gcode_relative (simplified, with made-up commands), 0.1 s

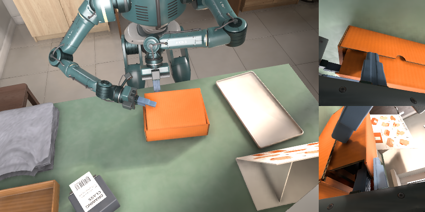R 458 -87 845, 46 88 -15, 27 2 96, 8. L 395 -59 837, 41 -3 -91, 7 100 0, 0. Base. Camera 1078 -139 1617, -62 8 -78, 18 98 -5

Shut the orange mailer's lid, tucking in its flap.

T1 G91 G1 X0.0 Y0.0 Z0.0 A0.0 B0.0 C0.0 S0.0
T2 G91 G1 X-6.1 Y5.7 Z12.0 A0.2 B1.1 C-0.7 S0.0
